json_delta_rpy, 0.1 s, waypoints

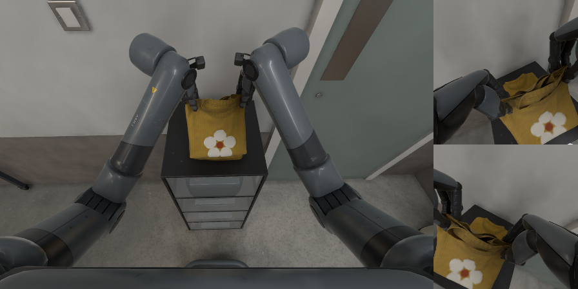R 581 -70 1106, -18 25 -95, 98 5 -17, 1, tips 11 33 123, 24 49 124, 6 53 127, -13 48 121. L 573 67 1101, -15 -27 -95, -98 -5 17, 2, tips 14 -33 124, 24 -50 125, 6 -52 127, -13 -48 121. Base. Head 0 55. Camera 123 0 1525, 57 0 -82, 0 -100 0

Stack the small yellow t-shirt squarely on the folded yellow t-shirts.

{"right": {"position": {"x": 12.7, "y": 1.0, "z": -9.3}, "rotation": {"roll": 0.0, "pitch": 2.0, "yaw": 0.0}, "grip": 0.00, "thumb": {"thumb_x": 10.8, "thumb_y": 41.0, "thumb_z": -19.9}, "index": {"index_x": -1.9, "index_y": -22.2, "index_z": -11.4}, "middle": {"middle_x": 0.0, "middle_y": -15.6, "middle_z": -9.0}, "ring": {"ring_x": 0.2, "ring_y": 0.0, "ring_z": 0.0}}, "left": {"position": {"x": 12.3, "y": 1.2, "z": -9.0}, "rotation": {"roll": -0.1, "pitch": 0.2, "yaw": 0.1}, "grip": 0.00, "thumb": {"thumb_x": 7.6, "thumb_y": -42.2, "thumb_z": -21.6}, "index": {"index_x": -1.9, "index_y": 22.5, "index_z": -11.6}, "middle": {"middle_x": 0.0, "middle_y": 16.5, "middle_z": -9.2}, "ring": {"ring_x": -0.4, "ring_y": 0.2, "ring_z": 0.0}}, "head": {"pan": 0.1, "tilt": 0.0}}
